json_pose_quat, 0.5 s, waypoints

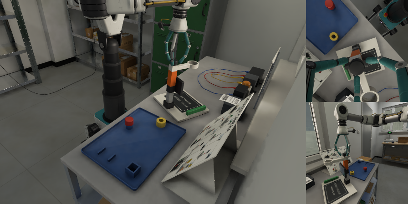R 507 -25 1031, 0 0 -100, -34 94 0, 48, tips 0 -30 199, 26 15 199, -26 15 200. Base. Camera 995 -804 1407, -50 65 -56, 77 64 6
{"arm": {"position": [0.507, -0.025, 1.031], "rotation": [0.001, 0.173, -0.985, -0.002], "gripper": 0.048, "thumb": [0.000, -0.030, 0.199], "index": [0.026, 0.015, 0.199], "middle": [-0.026, 0.015, 0.200]}, "base": [0.000, 0.000, 0.000]}

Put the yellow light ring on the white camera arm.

{"arm": {"position": [0.528, -0.077, 1.074], "rotation": [-0.001, 0.148, -0.989, -0.003], "gripper": 0.059, "thumb": [0.000, -0.036, 0.199], "index": [0.031, 0.018, 0.199], "middle": [-0.031, 0.018, 0.200]}}
